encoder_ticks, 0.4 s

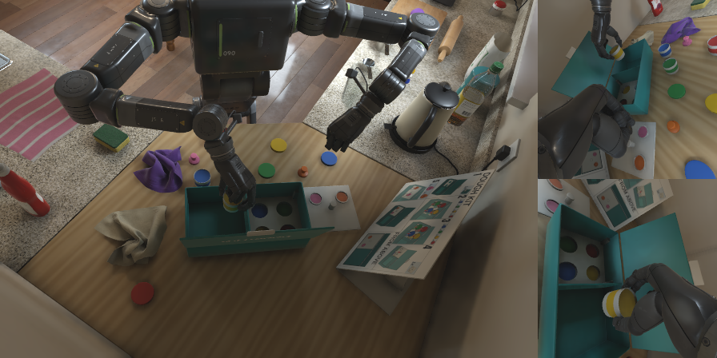R joints 86 39 -84 109 59 -67 22, 504 -94 177, 22 -21 -95, 68 73 -1, 45, tips 15 12 125, 24 73 126, 6 72 125, -10 42 56, -22 41 51. L joints 90 74 -87 121 106 -53 -22, 380 210 192, 4 -8 -100, -43 90 -9, 0, tips 21 -44 80, 17 -47 124, 6 -44 75, -10 -40 67, -22 -39 60. Torso joints 392. Base. Camera 926 -199 988, -49 22 -85, 22 97 12
3027,2495,1093,3290,2715,1290,2296,45,15,12,125,24,73,126,6,72,125,-10,42,56,-22,41,51,3072,2892,1058,3425,3256,1449,1795,0,21,-44,80,17,-47,124,6,-44,75,-10,-40,67,-22,-39,60,392,0,0,2048

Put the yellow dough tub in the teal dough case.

3025,2326,1088,3130,2684,1284,2317,30,16,25,123,23,66,124,6,66,124,-11,42,56,-21,41,51,3074,2892,1059,3426,3258,1447,1796,0,21,-44,80,18,-47,125,6,-44,75,-10,-40,66,-22,-39,60,391,0,0,2048
